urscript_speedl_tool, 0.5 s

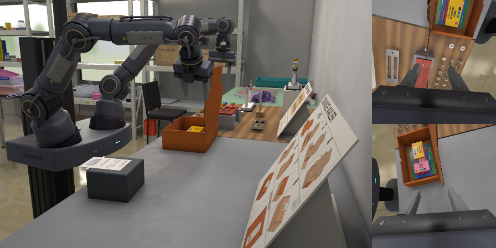R 33 147 1018, 12 85 52, 92 10 -38, 60. L 148 136 1401, -8 100 2, -98 -8 19, 60. Base. Camera 1195, 0 24 97, 100 -1 0

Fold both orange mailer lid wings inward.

speedl(in_tool([0.014, 0.055, -0.006, 0.11, 0.08, -0.19]), a=5) # right
rq_move(117) # right
speedl(in_tool([0.050, -0.039, -0.025, -0.01, -0.01, 0.13]), a=5) # left
rq_move(116) # left
set_base([0.000, 0.000, 0.000])
